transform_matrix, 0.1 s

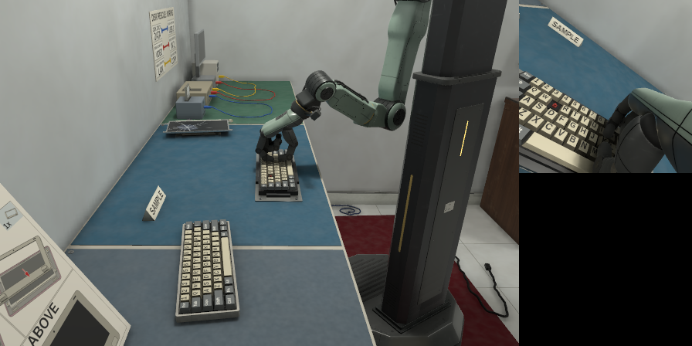R 110 477 25, 0 0 -100, 61 79 0, 2, tips 22 40 128, 25 69 131, 8 54 79, -14 51 70. Base. Camera -861 1119 505, 78 -47 -41, -52 -86 0
matrix: -0.794 0.608 -0.001 0.110 0.608 0.794 0.005 0.477 0.004 0.003 -1.000 0.025; gripper: 0.002; thumb: 0.022 0.040 0.128; index: 0.025 0.069 0.131; middle: 0.008 0.054 0.079; ring: -0.014 0.051 0.070
base: 0.000 0.000 0.000

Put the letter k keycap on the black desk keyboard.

matrix: -0.794 0.608 -0.001 0.110 0.608 0.794 0.004 0.477 0.004 0.003 -1.000 0.025; gripper: 0.001; thumb: 0.022 0.041 0.128; index: 0.025 0.068 0.131; ring: -0.014 0.051 0.069
